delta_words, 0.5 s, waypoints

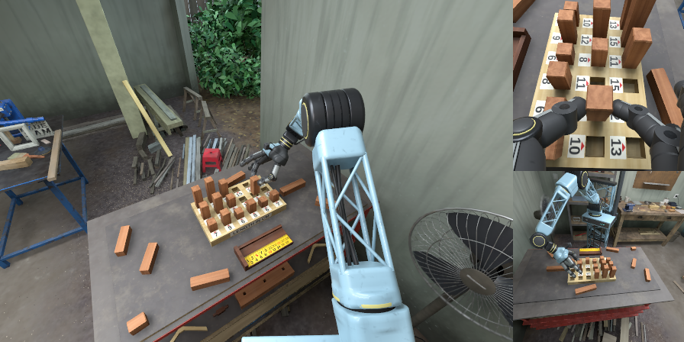R 8 679 744, -61 71 -35, -52 -2 85, 25, tips 0 -25 175, 30 98 176, 0 24 178, -30 99 175. Base. Camera 823, 0 65 76, 100 0 0

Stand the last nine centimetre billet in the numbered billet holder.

R left 2 down 12 near 2 tipaway 0 close 15t500526489i500500500m500459479r500501500 B500500500
